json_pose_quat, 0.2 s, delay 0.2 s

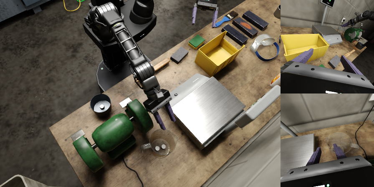R 801 -291 188, 68 -1 -73, 3 -100 5, 50. L 474 279 176, 62 -66 -43, -69 -72 12, 110. Camera 958 -570 1044, -36 28 -89, 61 79 0
{"right": {"position": [0.801, -0.291, 0.188], "rotation": [0.015, 0.929, 0.023, 0.368], "gripper": 0.050}, "left": {"position": [0.474, 0.279, 0.176], "rotation": [0.245, 0.795, -0.284, 0.477], "gripper": 0.110}}

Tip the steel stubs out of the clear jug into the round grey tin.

{"right": {"position": [0.804, -0.290, 0.182], "rotation": [0.027, 0.930, 0.020, 0.367]}, "left": {"rotation": [0.245, 0.795, -0.285, 0.477]}}
